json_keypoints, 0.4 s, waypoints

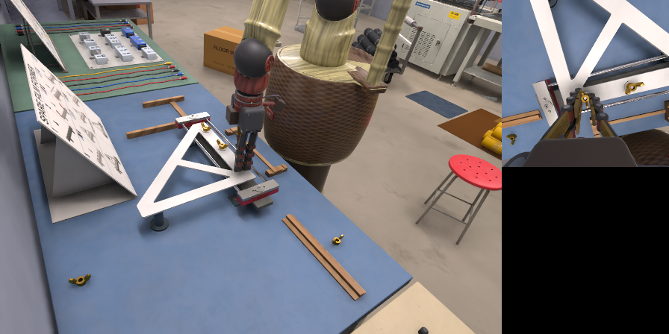R 421 280 89, 0 0 -100, -1 -100 0, 15. Base. Camera 702 879 605, -36 -69 -63, -92 38 11
{"arm": {"points": [420.9, 280.1, 208.9, 421.3, 296.8, 88.8, 421.0, 262.3, 89.0]}, "base": [0.0, 0.0, 0.000]}

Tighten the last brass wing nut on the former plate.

{"arm": {"points": [420.9, 280.7, 209.4, 427.5, 291.8, 89.3, 415.5, 266.5, 89.6]}, "base": [0.1, 0.5, 0.000]}
